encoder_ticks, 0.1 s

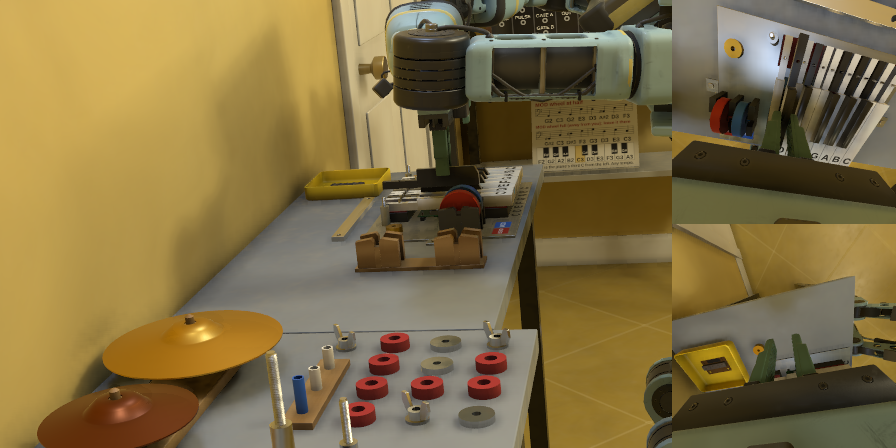R joints 139 55 -98 115 -80 91 -31, 470 -256 105, 1 0 -100, -100 -1 -1, 23. L joints 128 21 -89 107 -85 92 -93, 449 38 81, 1 0 -100, 0 -100 0, 10. Torso joints 317. Base. Camera 146 1732 468, 27 -93 -26, -96 -25 -11
3633,2670,930,3357,1140,3078,1699,23,3508,2285,1041,3267,1085,3092,985,10,317,0,0,2048

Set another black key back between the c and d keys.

3634,2670,930,3358,1140,3078,1699,23,3501,2285,1035,3269,1076,3087,991,0,317,0,0,2048
